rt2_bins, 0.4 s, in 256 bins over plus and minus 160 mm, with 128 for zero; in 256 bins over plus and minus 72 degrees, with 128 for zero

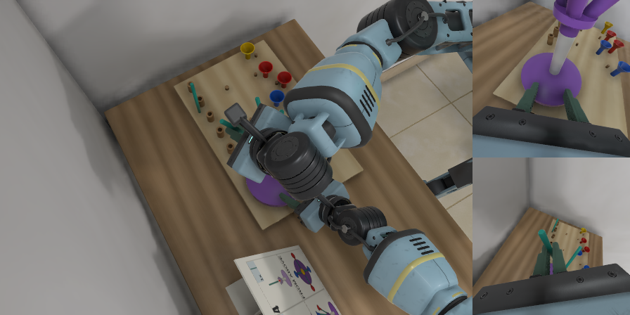R 665 -221 316, 22 -73 -65, -73 -56 38, 7. L 560 -156 49, 33 -71 -62, -91 -42 0, 49. Base. Camera 738 106 973, -8 -38 -92, -94 33 -6

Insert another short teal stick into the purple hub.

0 123 145 83 123 137 119 254 128 128 128 128 128 128 140 128 128 128
